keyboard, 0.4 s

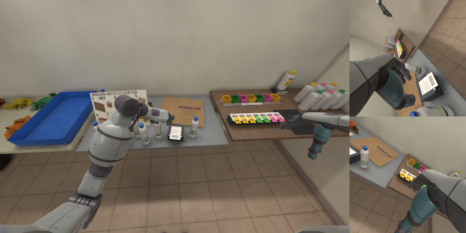R 506 409 268, 0 100 -8, 0 8 100, 119, tips 21 -14 152, 30 130 154, 6 130 155. L -72 515 457, 4 88 47, -100 6 -1, 42, tips 22 -27 153, 34 -89 154, 9 -89 154. Base. Head 0 46. Camera 1531, 0 72 70, 100 0 0

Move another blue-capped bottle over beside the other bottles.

L> d90 w36 k12 q5 z2 thumb 0 6 1 index 0 -4 0 middle 0 -4 1
